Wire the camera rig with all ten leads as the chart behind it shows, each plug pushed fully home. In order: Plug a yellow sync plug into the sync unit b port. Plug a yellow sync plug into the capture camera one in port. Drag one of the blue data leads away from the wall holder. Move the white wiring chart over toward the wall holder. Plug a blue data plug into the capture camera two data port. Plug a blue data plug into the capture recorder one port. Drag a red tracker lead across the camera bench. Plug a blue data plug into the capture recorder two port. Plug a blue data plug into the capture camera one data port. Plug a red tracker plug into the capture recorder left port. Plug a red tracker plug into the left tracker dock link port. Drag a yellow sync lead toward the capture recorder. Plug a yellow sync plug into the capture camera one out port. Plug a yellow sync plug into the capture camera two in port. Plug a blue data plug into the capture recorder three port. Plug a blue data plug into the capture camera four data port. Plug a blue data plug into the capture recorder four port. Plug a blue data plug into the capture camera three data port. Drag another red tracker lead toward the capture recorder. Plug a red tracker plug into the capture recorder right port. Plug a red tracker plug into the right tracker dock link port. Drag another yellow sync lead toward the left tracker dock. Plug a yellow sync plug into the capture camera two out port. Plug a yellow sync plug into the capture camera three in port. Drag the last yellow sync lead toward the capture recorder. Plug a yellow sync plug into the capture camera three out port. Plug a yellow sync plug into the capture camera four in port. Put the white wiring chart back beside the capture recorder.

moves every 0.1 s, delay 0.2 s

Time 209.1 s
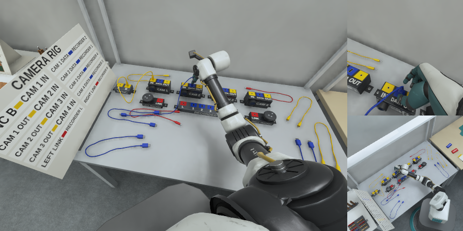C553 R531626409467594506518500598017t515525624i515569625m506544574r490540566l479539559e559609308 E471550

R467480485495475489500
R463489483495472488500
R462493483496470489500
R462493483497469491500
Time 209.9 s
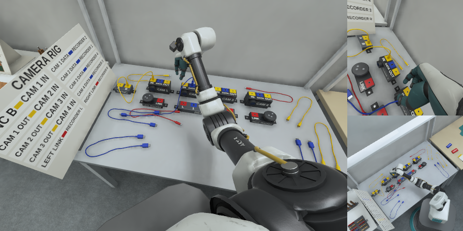C553 R508615398495599484453512588017t515525624i515569625m506543574r490540566l479539559e536603318 E471550

R464497482501465497500
R464498481502465498500
R464499480504465499500
R463498479504464501500
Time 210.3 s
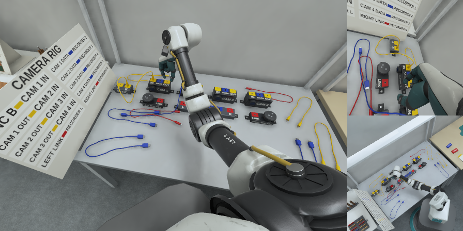C553 R494614392508599486420515558017t515525624i515569625m506543574r490540566l479539559e525600319 E471550

R464498479505463502500
R465499480506463504500
R466501481507463505500
R469505481507464506500
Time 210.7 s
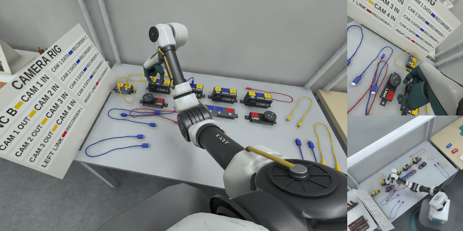C553 R481614385512599497402512516017t515525624i515569625m506543574r490540566l479539559e516598318 E471550

R471510482507464508500
R473516483508464509500
R475521484509464511500
R475523484509464512500
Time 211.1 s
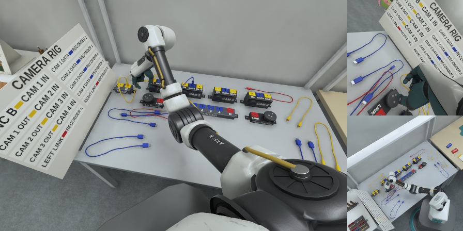C553 R468617379501599510405504469017t515525624i515569625m506543574r490540566l479539559e511598316 E471550

R476525485510464513500
R476524485510465515500
R477525486510465516500
R478524487510466517500
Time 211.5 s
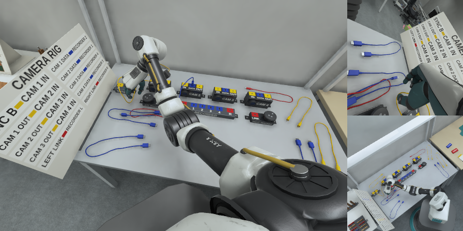C553 R458627374479596518430498429017t515525624i515569625m506543574r490540566l479539559e508599314 E471550

R480522488510469516500
R483518489508475514500
R486513492507481511500
R491508494504487508500
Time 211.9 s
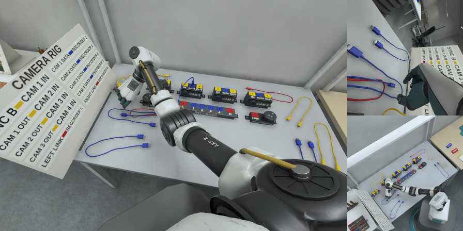C553 R449636370452586515467497406017t515525624i515569625m506543574r490540566l479539559e505597314 E471550

R496502497502494504500
hold
hold
hold
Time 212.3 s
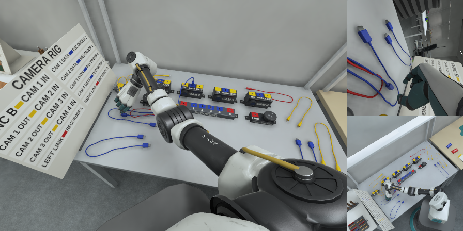C553 R445639368442581510482500402017t515525624i515569625m506543574r490540566l479539559e504594315 E471550

hold
hold
hold
R501499499
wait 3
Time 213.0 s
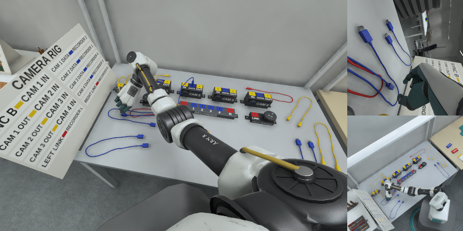C553 R445639368442581511482500402017t515525624i515569625m506543574r490540566l479539559e504595315 E471550

R505498497500502500500
R512498495501503501500t501508498i501492498m500500499r500500499l500500499
R525498492501506502500t500503500i500497500m500500501r500500501l501500500
R535497489501507503500t501510498i501490498m500500499r500500499l500500499
R547497486501509503500t499498501i499502501m500500501r500500501l500500501
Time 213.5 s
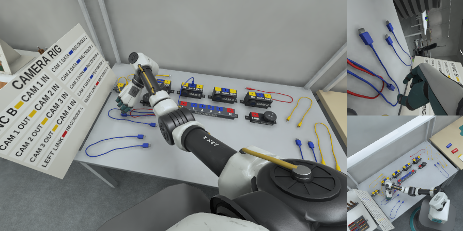C553 R448639368442580513479500402011t516528623i516565624m506543574r490540565l479539559e509601312 E471550

R555497483501510503500t500508498i501491498m500500499r500500499l500500499
R560498482501510502500t499495501i499505501m500500501r500500501l500500501
R562497481501508502500
R561497482501505502500
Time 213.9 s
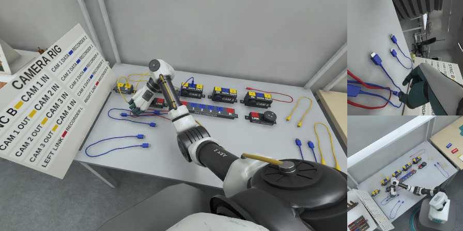C553 R467639363441578521467501406003t515533623i516560624m506543574r490540565l478539559e530616303 E471550

R560497483500504501500
R555497484
R550496485
R540497488499499499500
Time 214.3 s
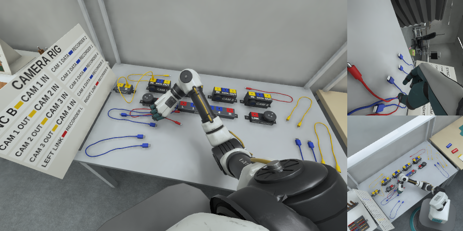C553 R490638356442577527459501409013t515527624i515566625m506543575r490540566l478539560e561617297 E471550

R529497492
R515498496
hold
R500499499
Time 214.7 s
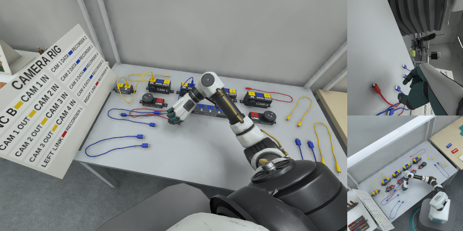C553 R504637352443578526460501408013t515527624i515566625m506543575r490540566l478539560e577610296 E471550

hold
hold
B503502503
B510510510
B521520521
